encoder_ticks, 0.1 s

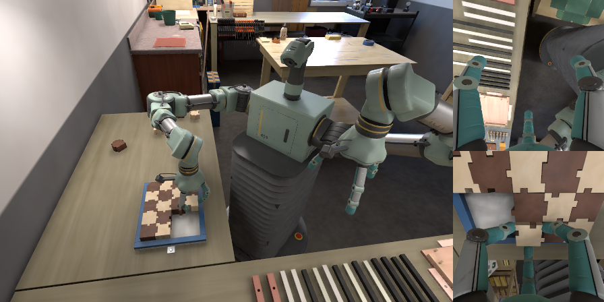R joints 100 22 -90 96 -120 114 18, 492 -67 52, 1 -2 -100, -94 -33 0, 47, tips 0 -32 146, 28 16 146, -26 14 146. L joints 151 57 -107 109 -105 145 -92, 317 312 290, 0 0 -100, 0 -100 0, 142, tips 0 82 147, 71 -41 147, -71 -41 147. Torso joints 249. Base. Camera 802 347 703, -58 -49 -64, -66 75 3
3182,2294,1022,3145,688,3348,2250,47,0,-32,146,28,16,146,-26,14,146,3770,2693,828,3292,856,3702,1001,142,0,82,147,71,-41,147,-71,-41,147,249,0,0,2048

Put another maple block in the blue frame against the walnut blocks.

3181,2298,1025,3146,690,3345,2250,50,0,-34,146,30,17,146,-27,15,146,3771,2693,828,3292,856,3703,1001,142,0,82,147,71,-41,147,-71,-41,147,249,0,0,2048
